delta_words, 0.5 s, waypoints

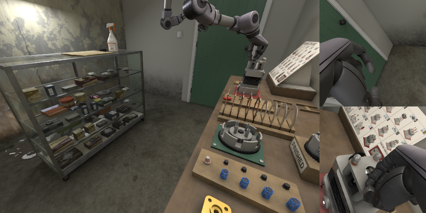R 576 111 869, 0 100 0, 99 0 14, 6, tips 14 34 124, 21 58 125, 5 53 124, -12 43 55, -28 40 51. L 425 -53 1534, 0 100 0, -94 0 -33, 13, tips 15 -27 109, 23 -66 110, 5 -43 74, -11 -40 66, -27 -37 59. Base. Camera 1143, 0 46 89, 100 -1 0

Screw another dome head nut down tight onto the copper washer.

R away 2 ccw 14 open 11t501494499i501507500m500510500r500499502l500499502 L away 1 open 1t500500499i500500500m500500500r500500500l500500500 B500500500
